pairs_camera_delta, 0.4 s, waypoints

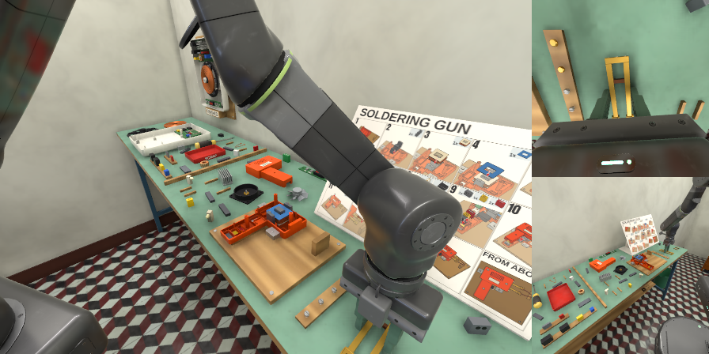R 167 236 370, 5 88 47, 67 32 -67, 34. Base. Camera 402, -5 -88 -47

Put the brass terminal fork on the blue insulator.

position x=+0 y=-6 z=-3 rotation rx=+0.3 ry=+0.4 rz=+0.3 grip=-34
